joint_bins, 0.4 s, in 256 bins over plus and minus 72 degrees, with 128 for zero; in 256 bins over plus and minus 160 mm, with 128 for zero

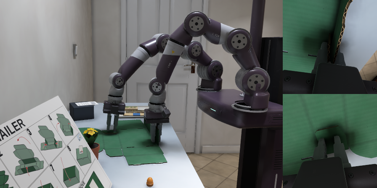R joints -13 51 16 67 0 39 -77, 575 -69 24, 12 2 -99, 99 1 12, 20. L joints -17 26 30 101 1 23 -73, 402 81 22, 0 -1 -100, -100 -1 0, 13. Torso joints 695. Base. Camera 639 1087 413, -17 -97 -19, -99 17 1

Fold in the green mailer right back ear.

131 122 127 131 129 131 124 53 128 128 128 128 128 128 128 0 128 128 128 128
